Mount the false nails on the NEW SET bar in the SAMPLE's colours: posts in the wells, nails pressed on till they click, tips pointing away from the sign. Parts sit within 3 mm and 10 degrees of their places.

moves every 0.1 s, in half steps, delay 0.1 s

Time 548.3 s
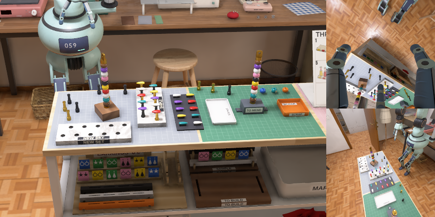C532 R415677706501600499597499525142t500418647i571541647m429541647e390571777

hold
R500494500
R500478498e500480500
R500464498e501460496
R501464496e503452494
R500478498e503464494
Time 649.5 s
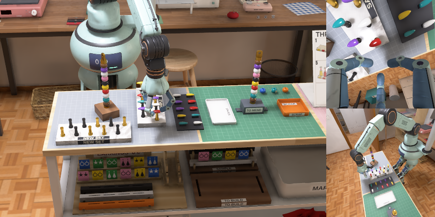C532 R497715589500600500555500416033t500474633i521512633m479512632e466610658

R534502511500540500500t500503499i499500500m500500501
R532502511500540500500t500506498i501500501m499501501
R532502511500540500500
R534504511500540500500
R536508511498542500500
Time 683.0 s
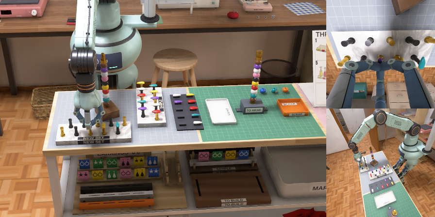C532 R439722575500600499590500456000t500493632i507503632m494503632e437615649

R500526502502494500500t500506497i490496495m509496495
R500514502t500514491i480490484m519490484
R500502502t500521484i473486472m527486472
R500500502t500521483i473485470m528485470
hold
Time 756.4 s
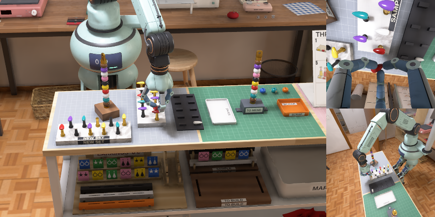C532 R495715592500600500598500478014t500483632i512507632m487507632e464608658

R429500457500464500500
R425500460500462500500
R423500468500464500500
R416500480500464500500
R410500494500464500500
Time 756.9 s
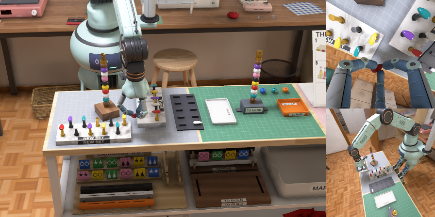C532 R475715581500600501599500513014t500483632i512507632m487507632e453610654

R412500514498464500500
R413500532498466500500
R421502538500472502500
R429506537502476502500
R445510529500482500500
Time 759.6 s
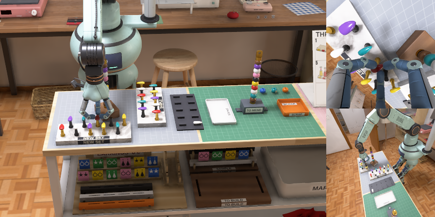C532 R444723591500600500582500557020t500480632i514508632m485509632e440603656

R500494500t500498500i504502500
R500488500
R498488492m499501500
R498492486
R498496488
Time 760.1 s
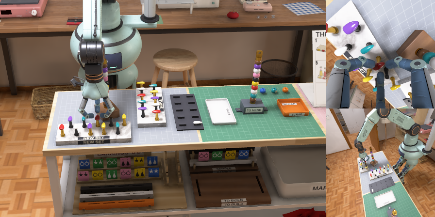C532 R444721590500600500582500557026t500478632i518510632m482510632e439603656

hold
hold
hold
R502500502t500505500i496498500m504498500
hold
R502500502t500505500m504498500
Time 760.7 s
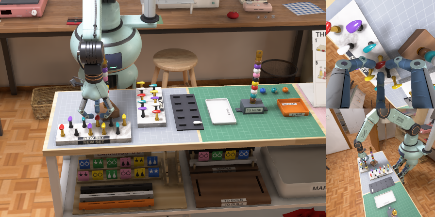C532 R444721589500600500582500557021t500482632i516509632m484510632e440603656

R500500502t500504500i496498500m504497500
Rt500503500i496498500m504497500
Rt500504500i496498500m504497500
Rt500504500i496498500m504498500
Rt500504500i496497500m504498500
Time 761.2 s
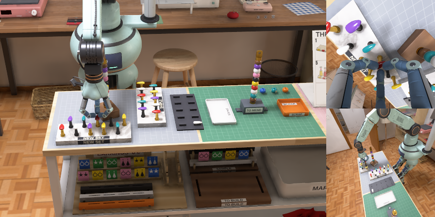C532 R444721589500600500582500557008t500488632i510506632m489506633e440603656

Rt500504500i496497500m504498500
Rt500504500i496497500m504498500
R500506500t500505500i496498500m504498500
R500512500t500505500i496498500m504498500
R500516500t500502498i496498497m504498497
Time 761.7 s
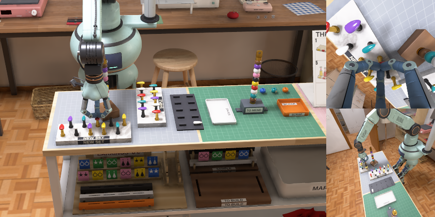C532 R444721589500600500582500557000t500493633i507504633m494504633e440604656

R500522500t500510493i486492488m514491489
R500526500t500517485i477487476m522486477
R500528502t500521482i474485470m526484471
Rt500520484i474485472
R500524502502498500500m525484473
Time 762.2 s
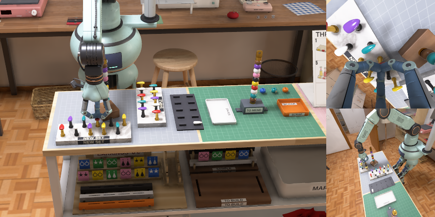C532 R444723589500600499582501557000t500494630i506503631m495504630e440604655

R500512500
R500502500
R500500500m525485472
Ri474485471
Rt500520482
hold
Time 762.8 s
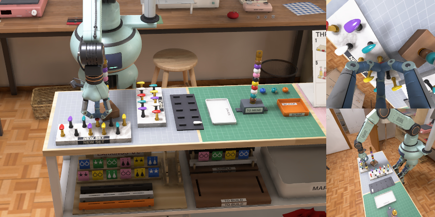C532 R444722589500600500582500558000t500495631i506503632m495504632e440604656

hold
R500508502
R500514502
R500520502
R500526502
R500532502
R500538502t500519483
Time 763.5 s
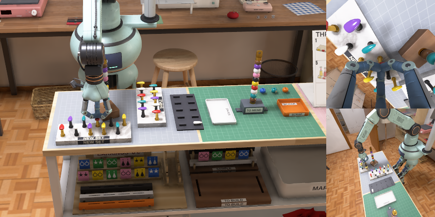C532 R444722589500600499582501558000t500495631i506503631m495504631e440604655

hold
R500536502
R500520502
R500502502
R500500500m525485472
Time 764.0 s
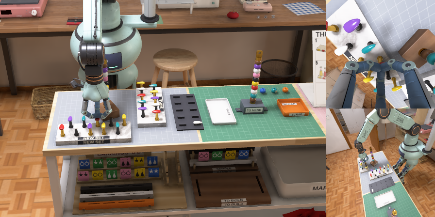C532 R444722589500600499582500558000t500494631i506503631m495504631e440604656

Rm525485471
hold
hold
R500510500
R500518500
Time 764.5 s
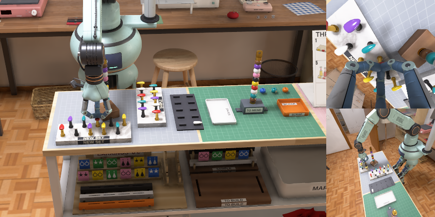C532 R444722589500600500582500558000t500494631i506503632m495503631e440604656

R500526502
R500534502
R500542502
R500548502m525485472
R500550502
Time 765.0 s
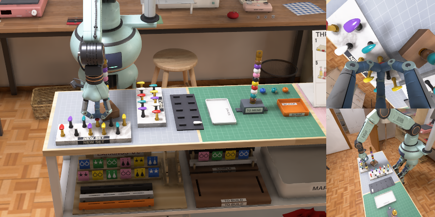C532 R444723589500600498582501558000t500494630i506503631m495504631e440604655

R500544502i474485473m525485473
R500524502
R500502502
R498500500
R498500500i474486471
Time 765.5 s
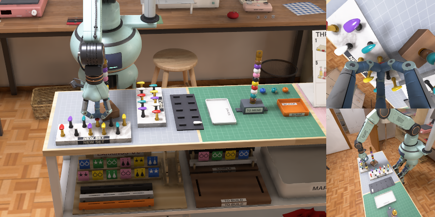C532 R444722589500600500582500558000t500494631i506503632m495503631e440604656

Rm525485471
hold
Ri475486471
R500494500t500512489i482490481m517490481
R500490500t500496498i499500495m500499495
